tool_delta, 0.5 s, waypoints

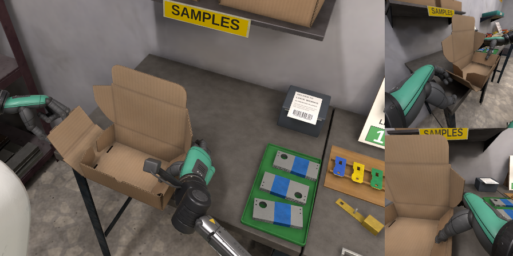R -15 633 508, -41 72 56, 57 -27 77, 96, tips 18 -9 123, 21 98 126, 4 106 125, -13 107 122, -28 104 102. L -318 632 592, 53 78 -33, -77 28 -58, 36, tips 15 -21 124, 23 -72 126, 6 -72 125, -10 -40 66, -21 -39 60. Base. Camera 1549, 2 71 70, 100 -3 0

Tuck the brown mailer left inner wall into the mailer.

R498500502500499499499t495501500i501500500m500500500r500500500l500500500 L529480492504483540501t500500500i500499500m500500500l501500499 B500500500
